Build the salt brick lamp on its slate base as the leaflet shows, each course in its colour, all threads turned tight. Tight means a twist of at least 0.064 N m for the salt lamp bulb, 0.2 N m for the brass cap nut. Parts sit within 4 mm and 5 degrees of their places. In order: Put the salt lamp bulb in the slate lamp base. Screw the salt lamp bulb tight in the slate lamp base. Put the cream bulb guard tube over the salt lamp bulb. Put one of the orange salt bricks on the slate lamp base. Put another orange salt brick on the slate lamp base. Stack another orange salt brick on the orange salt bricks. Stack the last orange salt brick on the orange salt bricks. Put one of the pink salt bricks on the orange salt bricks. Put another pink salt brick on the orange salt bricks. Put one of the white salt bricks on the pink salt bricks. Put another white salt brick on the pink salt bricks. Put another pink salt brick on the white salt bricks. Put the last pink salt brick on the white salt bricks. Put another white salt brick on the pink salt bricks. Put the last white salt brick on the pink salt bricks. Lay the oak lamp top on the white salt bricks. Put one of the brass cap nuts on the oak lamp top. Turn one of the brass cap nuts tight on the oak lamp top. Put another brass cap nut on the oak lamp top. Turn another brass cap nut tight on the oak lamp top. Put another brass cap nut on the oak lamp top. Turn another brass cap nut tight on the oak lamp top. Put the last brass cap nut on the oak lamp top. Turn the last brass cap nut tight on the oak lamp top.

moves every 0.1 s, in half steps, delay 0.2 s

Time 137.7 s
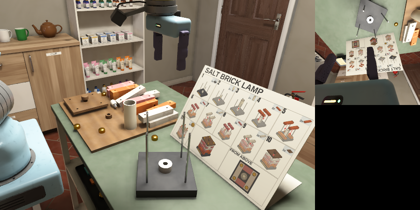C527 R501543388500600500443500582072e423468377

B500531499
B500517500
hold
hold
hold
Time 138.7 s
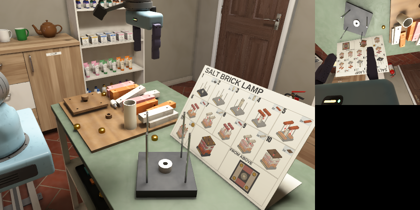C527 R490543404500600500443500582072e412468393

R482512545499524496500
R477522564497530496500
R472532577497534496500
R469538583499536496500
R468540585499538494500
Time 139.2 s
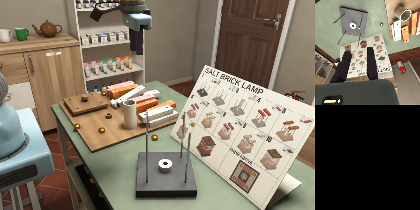C527 R486546416503600498461502592035e409467395

R468540589497538494500
R468538589497538496500
R468536585499538496500
R466536586499538496500
R466536588499538496500
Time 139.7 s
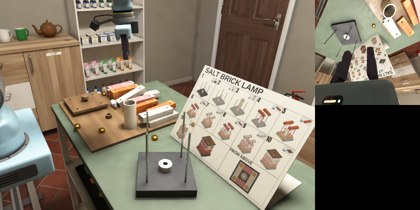C527 R477557440506600495496505600035e411468402

R470538585499538494500
R470540585499538494500
R468540585499538496500
R468542585499538496500
R469544583497538494500
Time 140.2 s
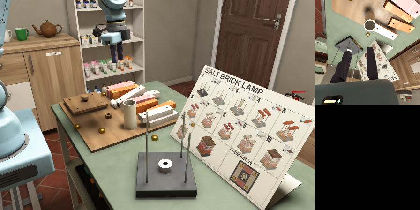C527 R467568464508599492532505595035e415472415

R469548583497538494500
R469550583499538496500
R469552581501538496500
R471556577499536494500
R472560575499536494500
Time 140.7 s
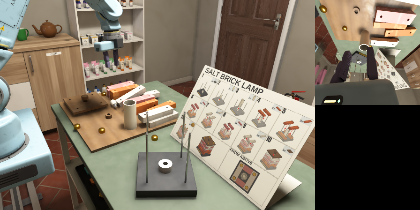C527 R459581487509599486564505577035e418481436

R474564570499538496500
R475568566499538496500
R476570562499534496500
R480568555499532496500
R485554538499526496500
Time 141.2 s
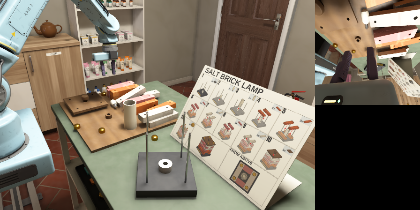C527 R451599507508598482587502549035e417496457

R490538526499518496500
R494520513
R499506504502502500500
hold
hold
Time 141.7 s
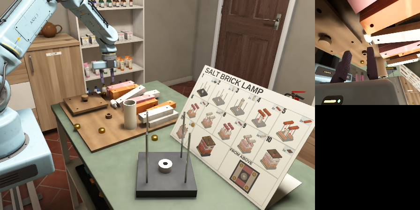C527 R448610515507598480594500533035e415508468

R502490500500490502537
R502478498501478504500
R501466496503464506500
R499460494503454506500
R499460490503448506500
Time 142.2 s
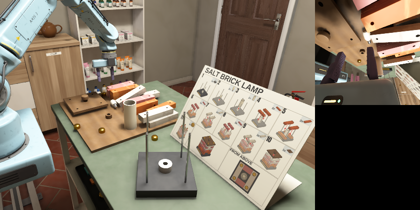C527 R448605515507598483588502548063e416504465

R500470486503444508500
R499490482503444508500e525476466
R499510482503444508500
R498530486503444508500
R499544490503444508500
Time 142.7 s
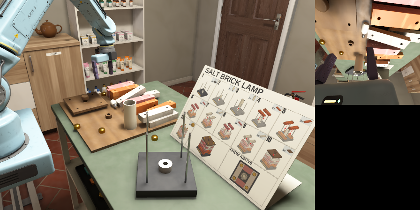C527 R448600511508599489556504583072e419498458

R499552494503444508500
R500552498503444508500
R500552498503444508500
R500552498503446508500
R498550500503448508500
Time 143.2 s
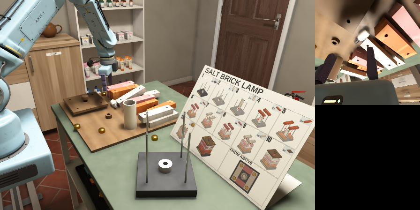C527 R447612509505600496504504600072e428501456

R498544500503450506500
R498534500503462504500
R500524500503474504500
R500512500500486502500
R500504500
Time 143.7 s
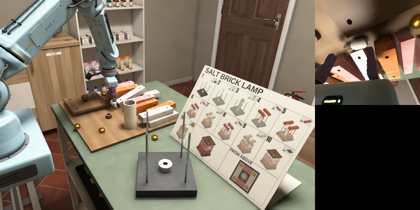C527 R447624509500600500461500592072e437509457

R498500500500500500500
R500500500
R502502500
R500512500502498502500
R498522500
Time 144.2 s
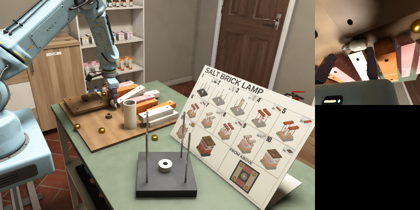C527 R447625509500600500457500590072e438510457

R498532500502496502500
R496534503
R500528500502498500500
R500516500
R500508498
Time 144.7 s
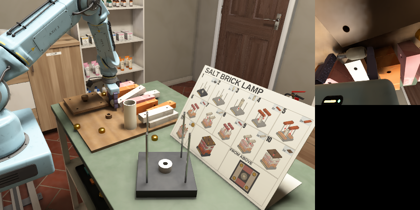C527 R446632509499600502455498589072e440515459

hold
hold
hold
R502500498500500500487
R503500495
R503500495
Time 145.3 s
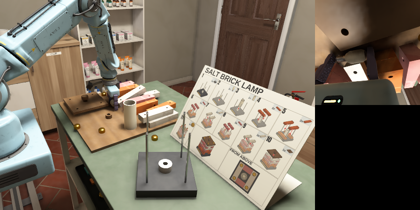C527 R447634509499600502455497589072e440516460

hold
R500500498
hold
R500500500500500500490
hold
hold
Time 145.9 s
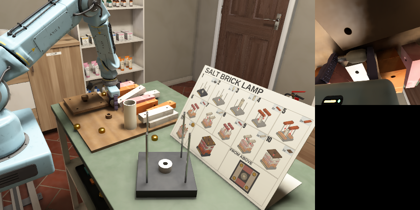C527 R447634508499600502455497589065e441516460

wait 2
R497496496
R495488493
R494476489500496500500
R497466480500490500500e506472473
R503464467500480500500
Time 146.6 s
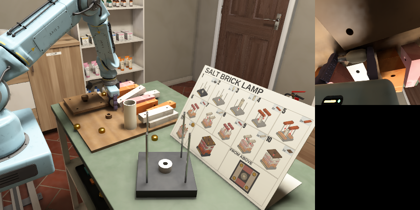C527 R446632507499600502454497589065e440513458

R510470456500470500500
R511492450500464498500
R511512452500464498500
R509528464498472498500
R505532479498482500500
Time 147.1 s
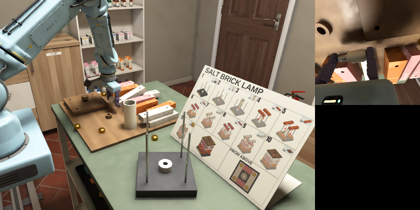C527 R448626498499600502436498577065e443507450

R501528494500492500500
R502518498
R500508500
hold
hold
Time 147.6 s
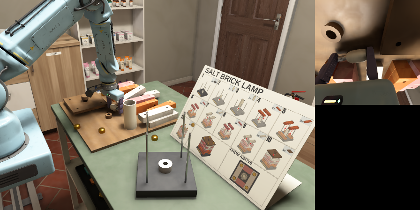C527 R449633493499600502425498566065e446510451

hold
R500504500
R500508500
R500508500
R500508500
R500500500
